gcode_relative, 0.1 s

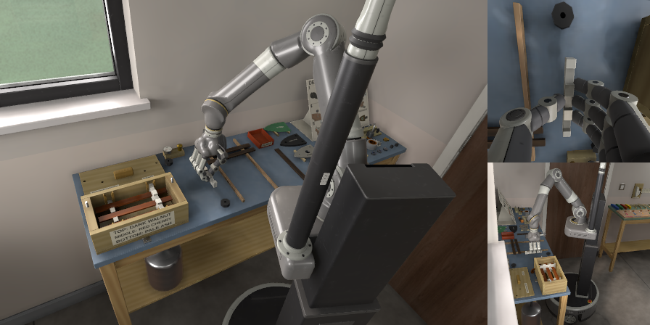R 394 353 71, -3 8 -100, -39 92 9, 9, tips 0 -18 175, 30 15 178, 0 14 178, -30 15 178. Base. Camera -500 416 866, 75 -17 -63, -13 -99 11

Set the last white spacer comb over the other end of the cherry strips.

G91 G1 X0.2 Y-0.1 Z6.1 A0.0 B0.0 C0.0 S0.0
